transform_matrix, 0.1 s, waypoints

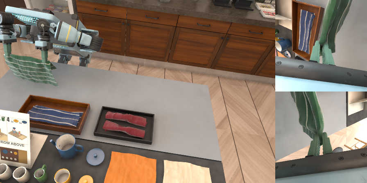R 559 -108 246, 46 0 -89, 89 1 46, 9. L 563 125 244, 45 1 -89, -89 -1 -45, 8. Base. Camera 1417 747 1010, -68 -3 -73, -13 99 9
right matrix: -0.007 0.888 0.460 0.559 1.000 0.008 0.000 -0.108 -0.004 0.460 -0.888 0.246; gripper: 0.009
left matrix: 0.013 -0.893 0.450 0.563 -1.000 -0.011 0.007 0.125 -0.001 -0.450 -0.893 0.244; gripper: 0.008
base: 0.000 0.000 0.000

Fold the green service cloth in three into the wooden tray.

right matrix: -0.007 0.859 0.512 0.574 1.000 0.005 0.006 -0.108 0.002 0.512 -0.859 0.269; gripper: 0.005
left matrix: 0.011 -0.868 0.496 0.579 -1.000 -0.010 0.005 0.125 0.000 -0.496 -0.868 0.266; gripper: 0.007
